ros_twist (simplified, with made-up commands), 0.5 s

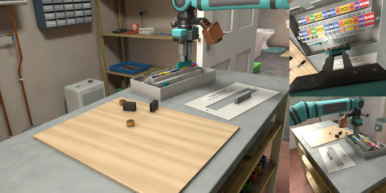R 843 62 138, 0 1 -100, -13 -99 -1, 26. Base. Camera 236 939 377, 65 -67 -35, -73 -68 -6

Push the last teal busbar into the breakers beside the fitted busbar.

twist: {linear: {x: 0.000, y: 0.004, z: 0.000}, angular: {x: 0.00, y: 0.00, z: 0.00}}
gripper: {position: 0.000}
cmd_vel: {linear: {x: 0.000, y: -0.028}, angular: {z: 0.000}}
